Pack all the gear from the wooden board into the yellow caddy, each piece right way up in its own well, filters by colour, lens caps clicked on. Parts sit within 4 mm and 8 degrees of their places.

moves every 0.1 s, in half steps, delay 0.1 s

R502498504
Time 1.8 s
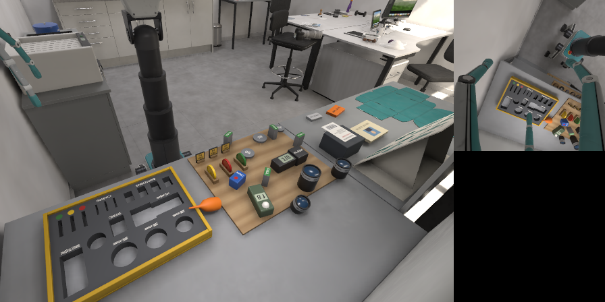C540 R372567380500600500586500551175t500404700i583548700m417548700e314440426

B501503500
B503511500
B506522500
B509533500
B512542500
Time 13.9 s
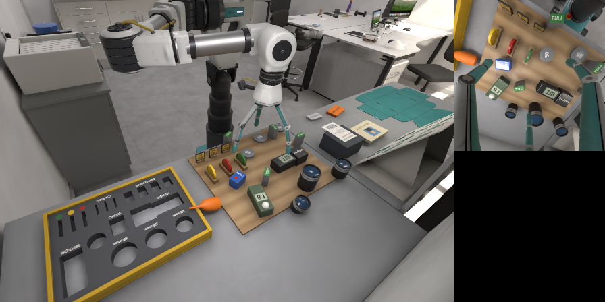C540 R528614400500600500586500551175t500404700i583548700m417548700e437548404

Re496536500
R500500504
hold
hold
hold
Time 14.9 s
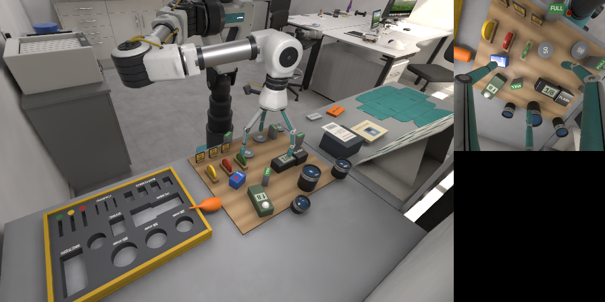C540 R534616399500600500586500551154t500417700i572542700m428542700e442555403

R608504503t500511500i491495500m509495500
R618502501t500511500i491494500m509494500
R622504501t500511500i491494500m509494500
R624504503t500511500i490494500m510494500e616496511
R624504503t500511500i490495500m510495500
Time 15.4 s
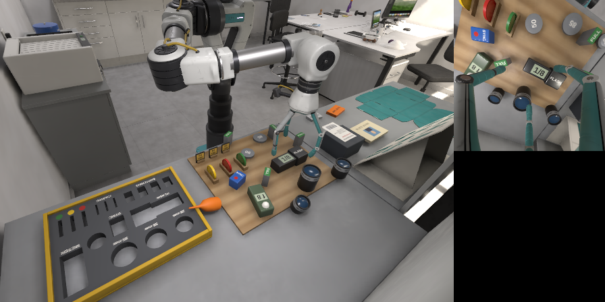C540 R556617399499600501586500551118t500436700i557533700m443533700e464556402

R624502503t500511500i490495500m510495500
R624502503498502498500t500511500i490494500m510494500
R624504503t500512500i490494500m510494500
R624508503t500512500i490494500m510494500
R620512503t500501500i499499500m501499500
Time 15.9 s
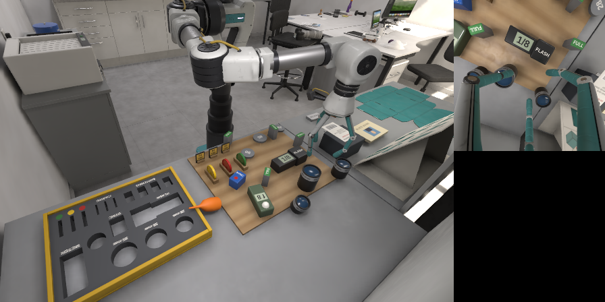C540 R582618398499600501587500550080t500455700i541523700m459523700e489555407

R612518503t500511498i485492498m515492498
R596524503t500503500i498499500m502499500
R578528501i498499500m502499500
R552532501t500498501i502501501m498501501
R528534502
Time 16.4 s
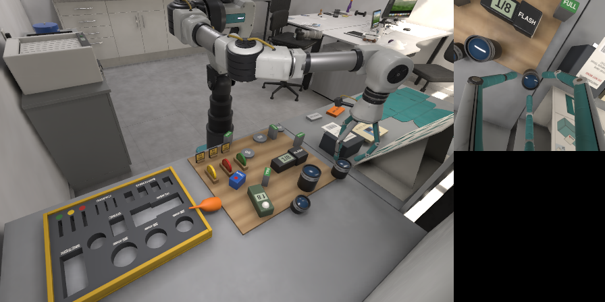C540 R603624398499600501587500550065t500461700i534520700m466520700e514555420

R510526502
hold
R500502504500500500500
hold
R500498504
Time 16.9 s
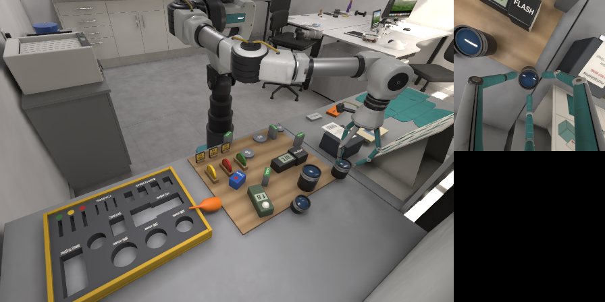C540 R605627398500600500587500550063t500462700i533519700m467519700e515557421

hold
hold
R500512502e504500504
R500526502t500503500i497498500m503498500
R500538500t500505500i495497500m505497500
R500538502t500506500
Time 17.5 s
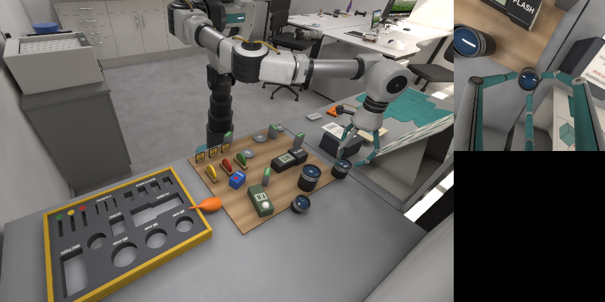C540 R605630398500600500587500550060t500463700i531518700m469518700e515557422

R500528502t500506500i495497500m505497500
Rt500506500i495497500m505497500
R500504504t500501500i495497500m501499500
Rt500515496i481489494m519489494
Rt500531489i463479484m537478484
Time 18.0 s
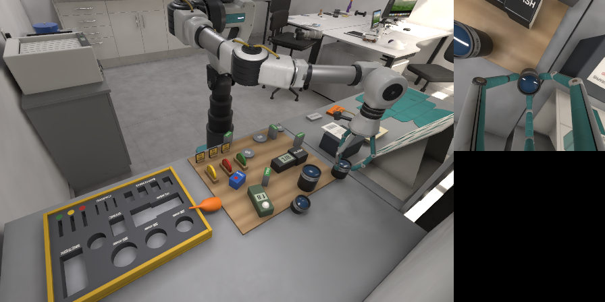C540 R605634398500600500587500550049t500468700i526515700m473515700e516560422

Rt500543483i450471474m551471474
Rt500541484m551470474
Rt500539485
Ri450470474
Rm550469474
R500488502
R500468502
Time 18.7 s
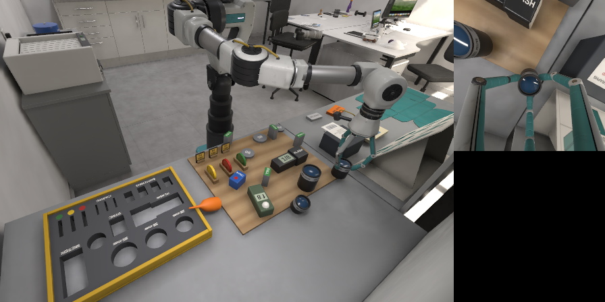C540 R604634398500600500587500550045t500472698i525515699m474516699e516560422

R490434498
R476396492
R446380479e452446461
R414384461e421448445
R383412447e393462435
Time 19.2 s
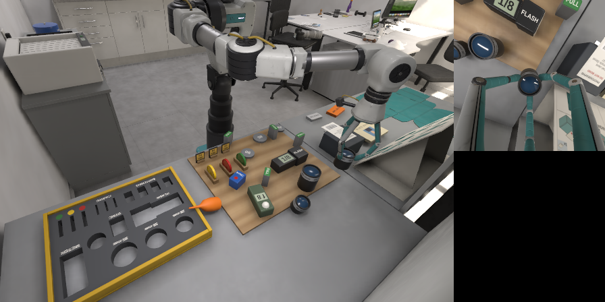C540 R600619395500600500587500550045t500472698i525515699m474516699e512554419

R365442438500498500500e375482435
R353468434e365496442
R349484432502498500500t500538486i450471473e361506452
R347492432e362508462
R347496430502498502500e366508472
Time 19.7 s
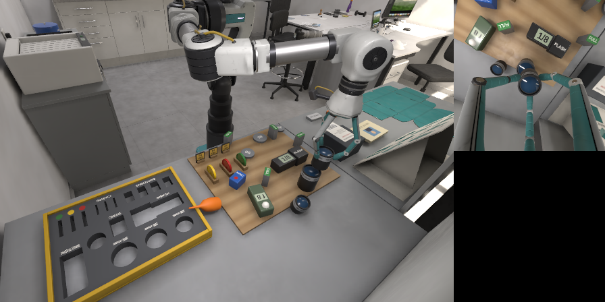C540 R572610382501600500586499551045t500472698i525515699m474516699e485550406

R347496430e370504479
R347496432e374502487
R347496432500498500500e376502493
R347496432e382502499
R347496430502498500500e384500507
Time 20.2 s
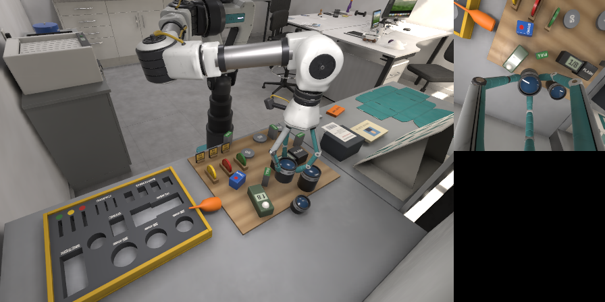C540 R537610366501600501585499552045t500472698i524515699m474516699e453551402

R349496430
R349494430
R347494432500498502500
R347494432
R347494432
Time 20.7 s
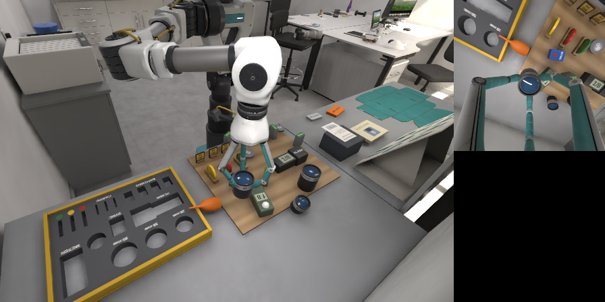C540 R509610353501600502585498553045t500472698i524515699m474516699e436551404

R347494430500498500500e432496521
R347496430e440494521
R347500430500498500500e450494519
R349510432e458500518
R359530438e470506512
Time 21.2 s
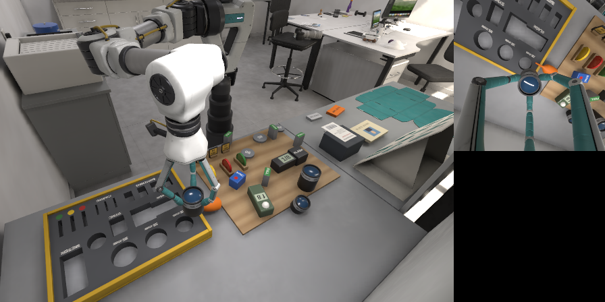C540 R477610338501600502584498554045t500472698i524515699m474516699e421550408

R379558447498498502500e480516508
R414574463
R450572481
R478552494
R494528500
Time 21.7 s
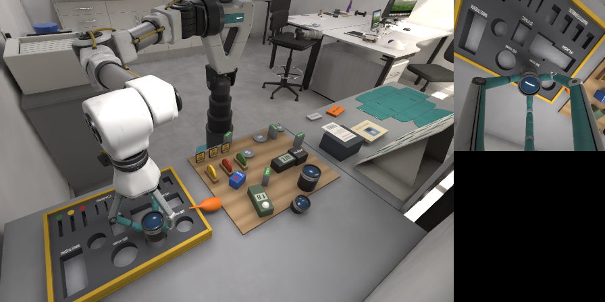C540 R457623329501600502584498555045t500472698i524515699m474516699e416553411

Rt500537487i450472473
R500500504500500500500
hold
hold
hold
R500500506500500498500
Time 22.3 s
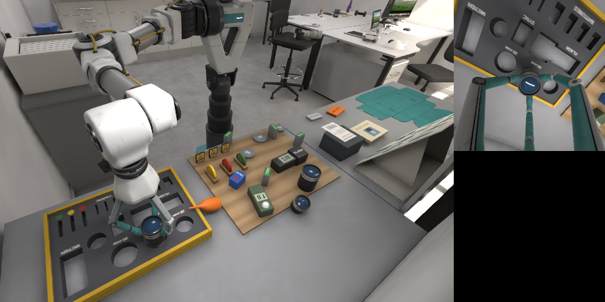C540 R457625329501600502584498555045t500472698i524516699m473516699e416554411

R500504506
R500508506
R500508504500500498500
R502508504i451471474m552470473
R500508504
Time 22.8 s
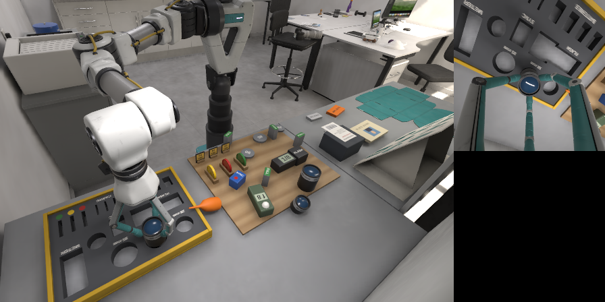C540 R457627329502600503584497555045t500472698i524516699m473516699e415555411

R500510504
R500510504
R500510504
R502508504
R502508504
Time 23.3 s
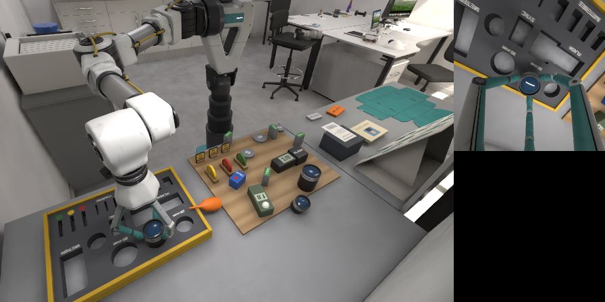C540 R457630329502600503584497555045t500472698i524515699m474516699e415556411

R502508504
R500510504
R500508504
R500506504
hold
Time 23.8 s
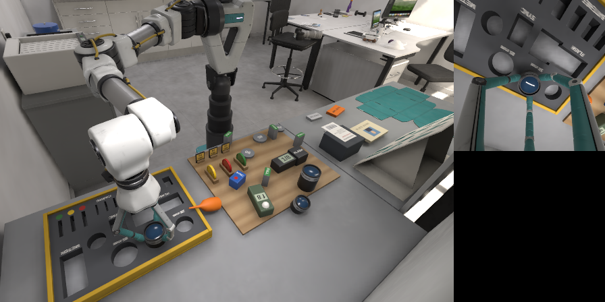C540 R457633329502600503584497555045t500472698i524515699m474516699e415557411

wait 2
Rt500519495i473484490m528484490
Rt500500501i500500501m500500501
Rt500499500i501500500m499500500
R500494502t500499500i501501500m499501500
R502496502t500499499i501501499m499500499
R502492504t500498500i501501500m499501500
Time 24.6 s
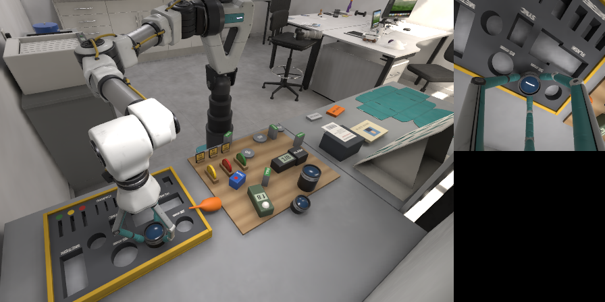C540 R457633329502600502584497555051t500470699i527517700m472518700e415557411

R502478504t500497500i502501500m497501500
R502460504m498501500
R506444508498496500500i503501500
R514438518500490500500t500498501
R538446542500472500500i502500500e490482504
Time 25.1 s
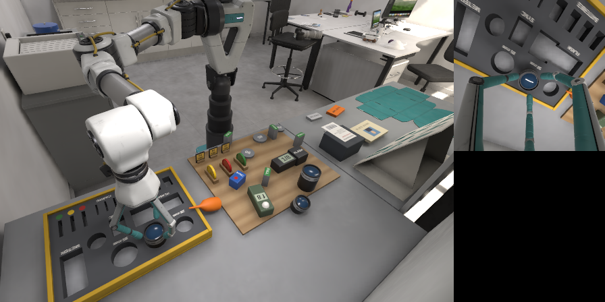C540 R457628329502600502583497556057t500466698i530518700m469518700e415556411

R567462569500454500500t500498501e486488506
R591478593498436502500e484492506
R607492609498426502500t500502500i498498500m502498500
R613500617500420502500t500507498i491495498m508494498
R617504619500418500500t500502500i498499500m502499500
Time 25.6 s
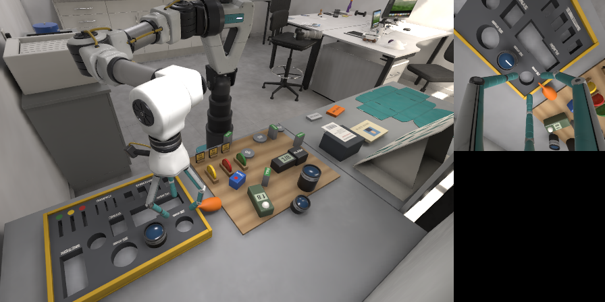C540 R473622344500600501557499582056t500466700i530517700m470517700e412553413

R617506621500416500500
R617508621500416500500t500498501m497502501
R617508621500418500500e534510486
R615512619500420500500e544508482
R607518613500424498500
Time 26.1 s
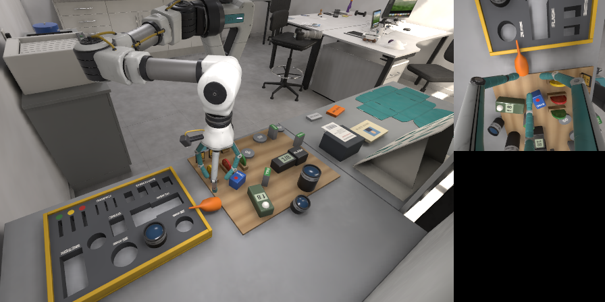C540 R497624368499600500502500600053t500467700i528517700m472517699e415556411

R593526599500432498500
R567536571502452498500
R540540544502470500500
R518532522
R506516510
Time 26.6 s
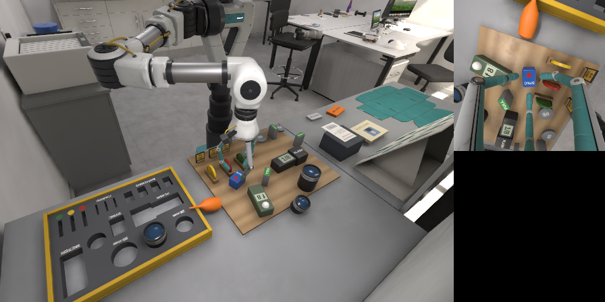C540 R512630383499600500465499594053t500467700i528517700m472517699e424559408

hold
hold
hold
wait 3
R500496500
hold
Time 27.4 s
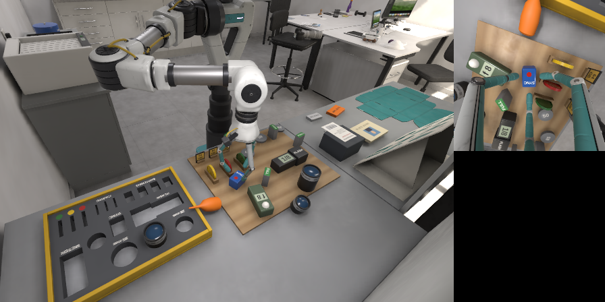C540 R512632384499600501463499593053t500467700i528517700m472517699e425560408

hold
hold
R502512504
R502526504t500503500i497498500m502498500
R500536504t500505500i496497500m504497500
R500536502t500505500i496497500
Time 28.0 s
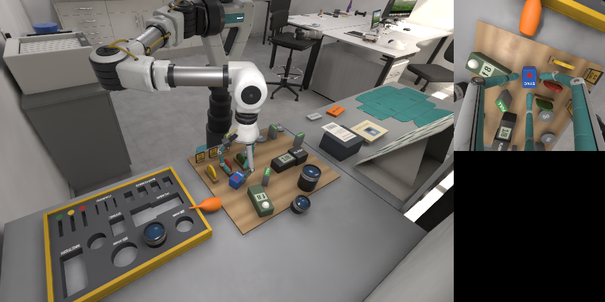C540 R512634384499600501463499593052t500468700i528516700m472516699e425561408

R500524502t500505500i495497500m504498500
Rt500505500i495498500m504498500
Rt500501500i499500500m504498500
Rt500503499i496497499m503498499
R500500502t500507498i491494497m508495498
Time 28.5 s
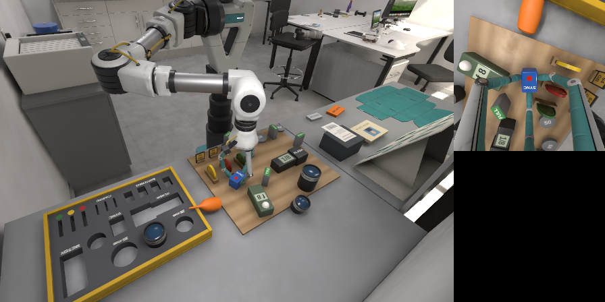C540 R512639384499600501463499593040t500473700i523514700m477513700e425563408

Rt500509498i489493497m509495497
Rt500508498
hold
Ri491493497
hold
R500488502
R498468500
R486438492498510498500
R464410480498526498500i490492497m509495497e464460508
R432406463500546500500t500508498i489491497m510494497e450456515
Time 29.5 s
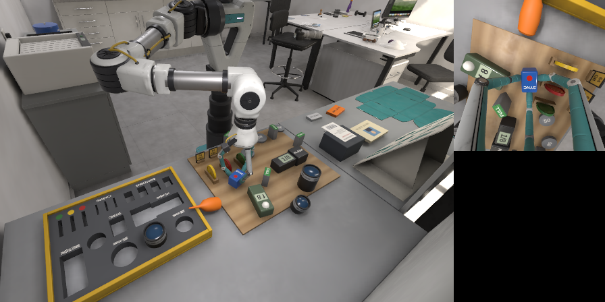C540 R512635383499600500464500593038t500475699i522513699m478513699e424561408

R403422445500566500500t500510498i488491496m511493497e432458525
R381448431502580500500t500511497i486490495m512493496
R369470425500588500500
R365484424500590502500
R365492424500590502500m512493497
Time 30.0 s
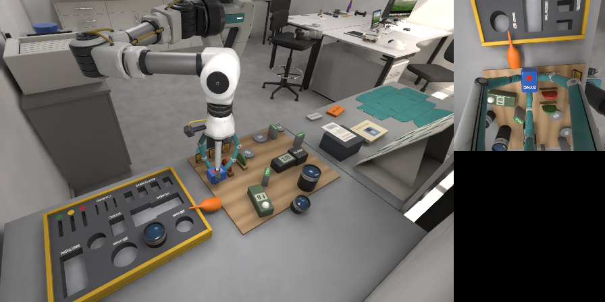C540 R493621372500600500509500600037t500475699i522513699m479512699e411554413

R365494422500590502500
R365496422500590502500
R365496424498592502500
R365496424498592502500
R363498424498592502500e476492518
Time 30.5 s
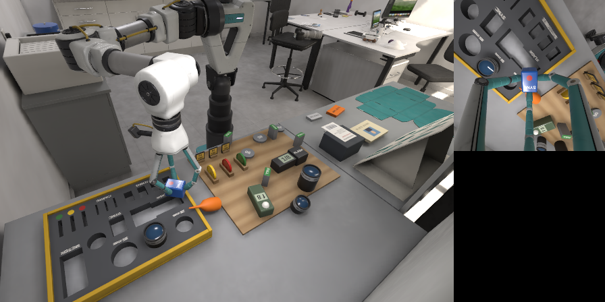C540 R465621355500600501567499575037t500475699i522513699m479512699e400553420

R365502424498590500500e484492512
R371510427498586500500
R385522435498578500500
R411534451498560502500
R446544471498536502500
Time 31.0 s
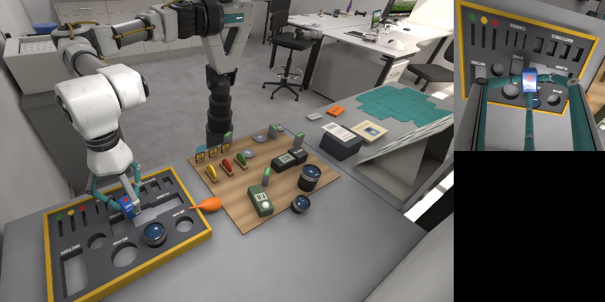C540 R438623340501600501598499521037t500475699i522513699m479512699e397552423

R474540488
hold
hold
Ri487489495
hold
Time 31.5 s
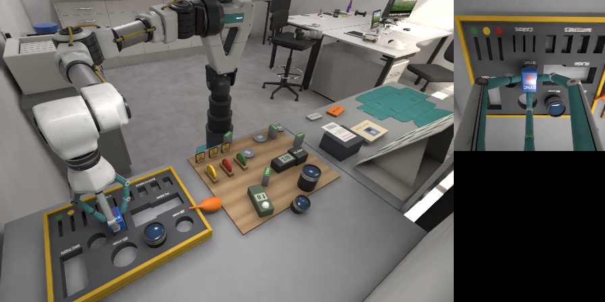C540 R431630336500600500600500506037t500475699i522513699m479512699e397554422

hold
R502496502500502500500
R502498504
R502502504
R502506506500502500500
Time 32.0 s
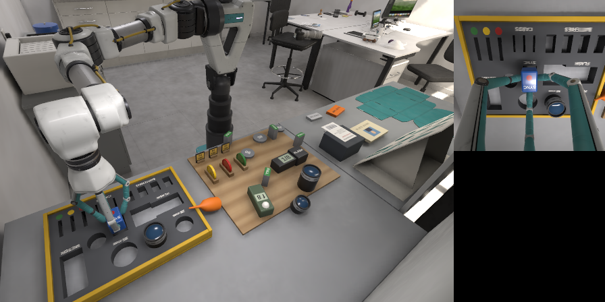C540 R431630336500600500600500505037t500475699i522512699m479512699e397554422

R500508504
R500510504500502500500
R502510504m511492496
R502512504
R502512504
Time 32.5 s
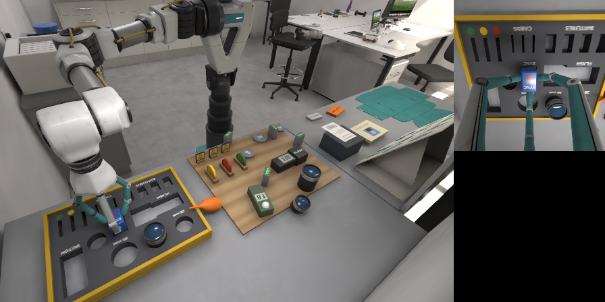C540 R431632336500600500600500504037t500475699i522512699m479512699e397554422

R500512504
R500510504
R500510502
R502510502
R502510502m510493497
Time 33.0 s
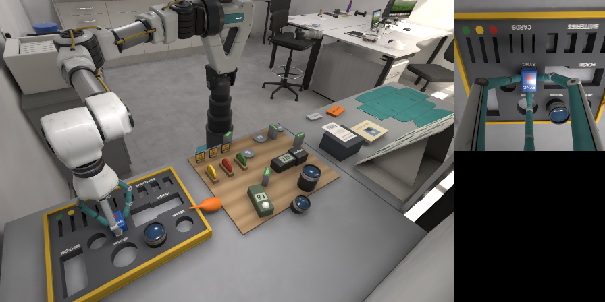C540 R431635336500600501600500504037t500474699i522512699m479512699e397555422

R500506504
R500502504
hold
hold
hold
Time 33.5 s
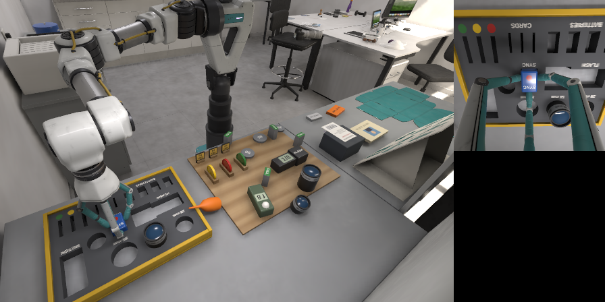C540 R431637336500600501600500504037t500474699i522512699m479512699e398556422

Rt500505499i493495498m505497499
R500494504t500501500i500500501m500500501
Rt500499500i501500500m499500500
R500492504t500499500i501501500m499501500
R502478502t500498500i501500499m498501499
R504458506t500501500i499499500m500500499
R522444522t500495500i504502500m495503500
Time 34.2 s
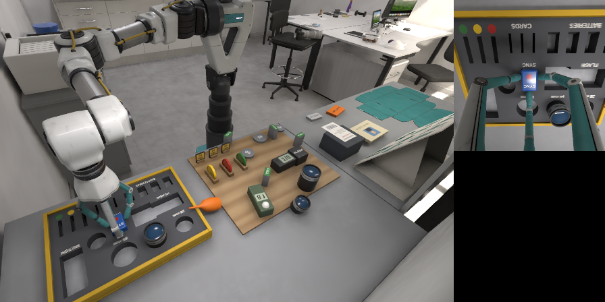C540 R431636336500600501600500504042t500472699i524514700m477513699e397556422

R542440542500502500500t500491500i509505500m491505501
R575450571
R599464593i505503500m495503500e478486518
R615480611500502500500
R623490617502504500500t500499500
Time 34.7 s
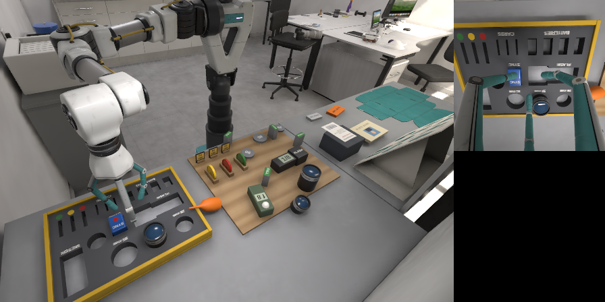C540 R443626347500600500600500503062t500463699i533518699m468518700e393552426

R625494619
R625498621
R625498621502502498500
R623498621500504498500
R623498619e538506472
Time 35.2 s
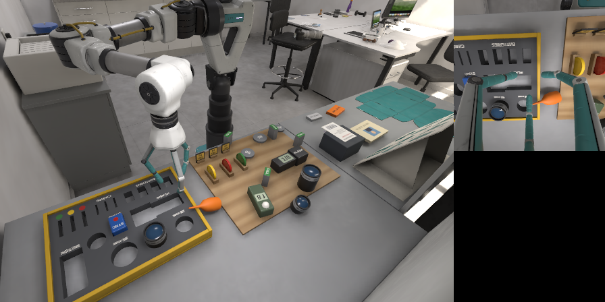C540 R466626368500600500600500501063t500462699i533518700m467519699e394553425

R625498619
R625496619502502500500
R625496619502502500500
R625498619502504500500
R623500619e593516451
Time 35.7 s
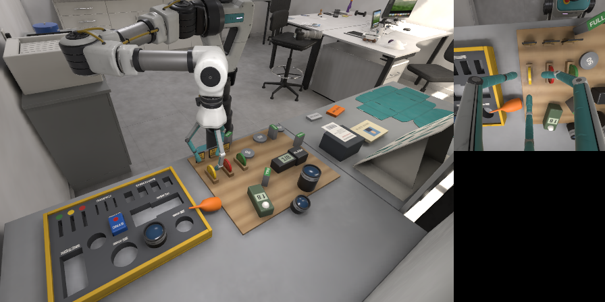C540 R492626391500600500600500499063t500462699i533518700m467519699e405556417

R623504619500504500500
R619512615
R605532601
R583552581
R551560551
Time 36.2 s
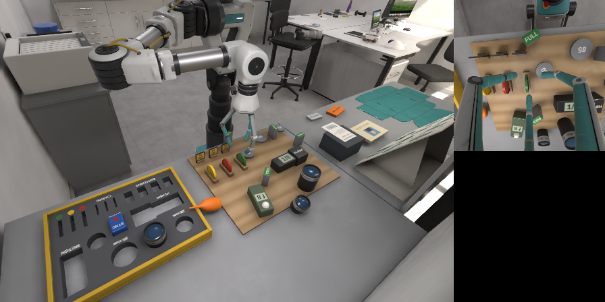C540 R517628414499600500600501497063t500462699i533518700m467519699e427560407

R524558528
R508540512
hold
hold
hold
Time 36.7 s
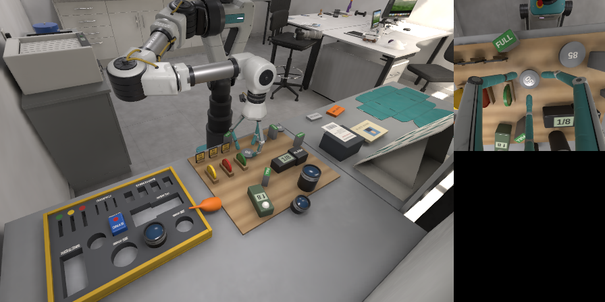C540 R523638420499600500600501497063t500462699i533518700m467519699e434567406

hold
R500508502
R500520502t500502500i497499500m502499500
R500530500500502500500t500505500i495498500m504498500
R500530502m504498500
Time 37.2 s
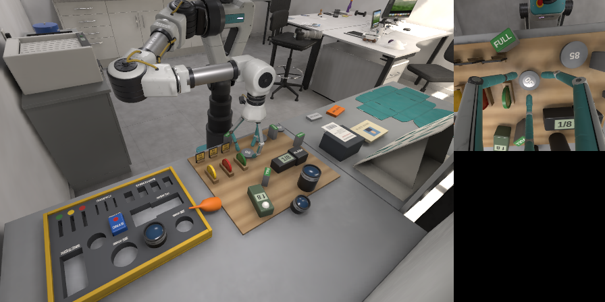C540 R523641420499600500600501496058t500465699i530517700m469518699e433568406

R500522502t500505500i495497500m504498500
Rt500505500i496497500m504498500
Rt500505500i495497500m504498500
Rt500501500i498499500m501499500
Rt500508498i489494497m510494497
Rt500515496i479489494m520488494
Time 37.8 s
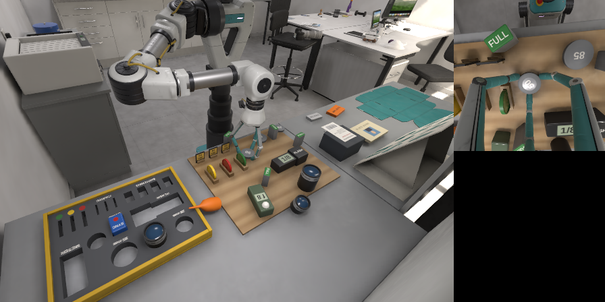C540 R523644420500600500600500496049t500469699i527515700m473516699e433570407

Rt500520494i474485491m525486492
hold
hold
R502482502
R502466502
R502448502e496468494
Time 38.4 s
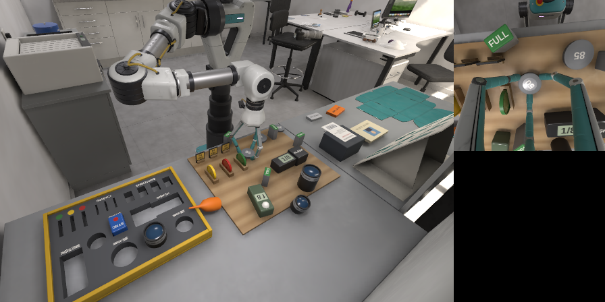C540 R523644420500600500600500496047t500471698i526516699m474516699e433570407

R500440504
R500436504
R498436502
R490436486
R478442468
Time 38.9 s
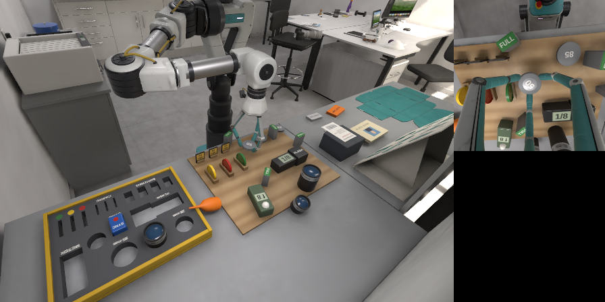C540 R523632420500600500600500496047t500471698i526516699m474516699e433563406

R453452435500504500500
R433464407500506502500
R415476383500508502500
R409482373500506500500
R405488369500506500500
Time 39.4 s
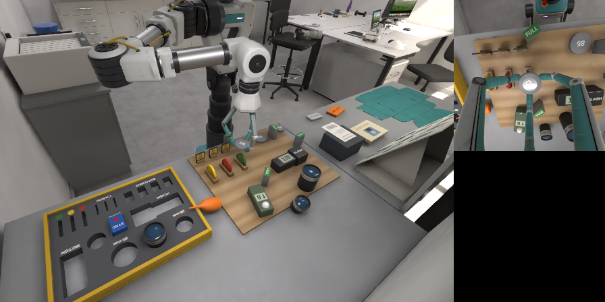C540 R513624406499600500600501493047t500472698i526516699m474516699e423558408

R405490369500506500500e432482531
R405492369498508502500
R405492369498508502500
R405492369498508502500t500517496m525486492
R405492367498508502500
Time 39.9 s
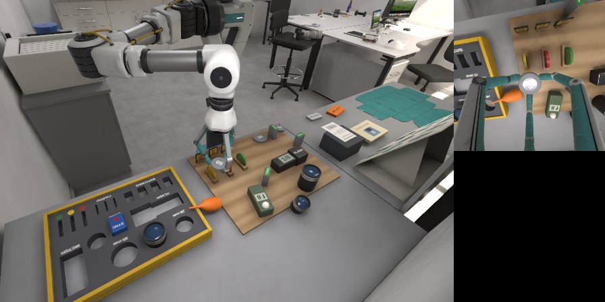C540 R494622379499600501599501488047t500472698i526516699m474516699e410555414

R405492367498508500500
R405492369498508500500e498490500
R403492369498508500500
R405494369498506502500
R409500373498506502500
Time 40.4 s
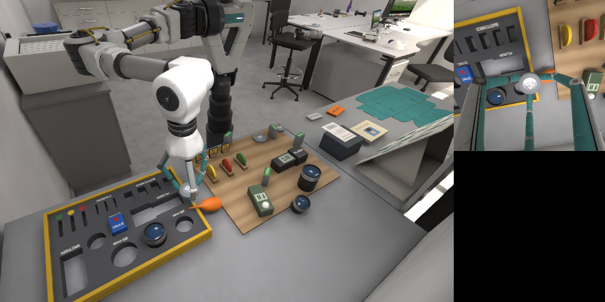C540 R472621349500600502598501482047t500471699i526516699m474516699e409553414

R415510385498506502500
R437522417
R461532448
R482526478496502502500
hold
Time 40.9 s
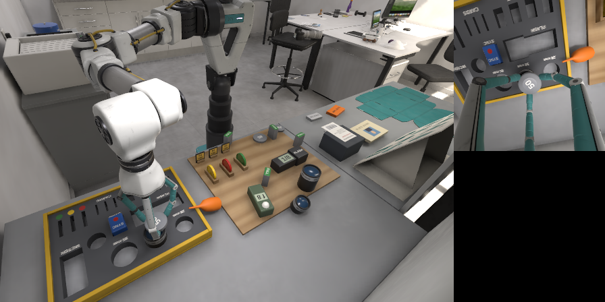C540 R458624330499600502598501479047t500471699i526516699m474516699e415554411

R500504500
hold
hold
hold
hold
